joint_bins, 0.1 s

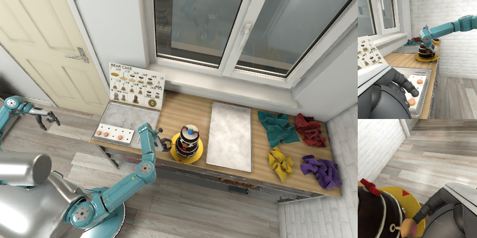R joints 95 32 -101 70 59 -101 -138, 617 -382 102, 62 -53 -58, -79 -37 -49, 14, tips 15 26 124, 16 66 125, 6 45 64. L joints 14 62 15 112 121 -87 -6, 364 293 220, -37 -55 -75, -72 68 -14, 44, tips 15 -6 124, 15 -87 126, 6 -44 75. Torso joints 258. Base. Camera 195 -552 1263, 47 15 -87, 42 -91 7

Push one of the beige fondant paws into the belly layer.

128 128 128 126 128 129 126 1 128 128 128 128 128 128 128 128 128 128 128 128 128 128 128 128 117 128 128 128 128 128 128 128 128 128 128 128 128 128
